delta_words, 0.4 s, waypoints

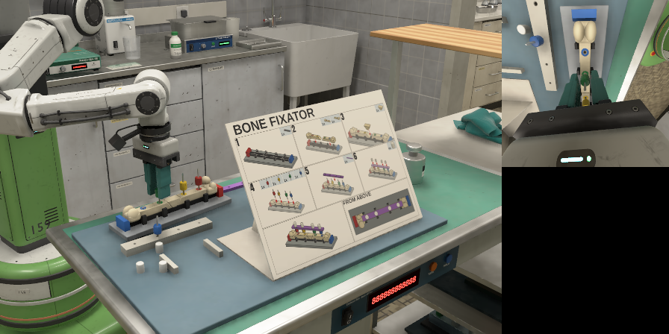R -203 514 1122, 0 100 -1, -78 0 63, 24. Base. Camera 599, 0 38 93, 100 0 0

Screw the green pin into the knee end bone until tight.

R right 0 ccw 50 B500500500
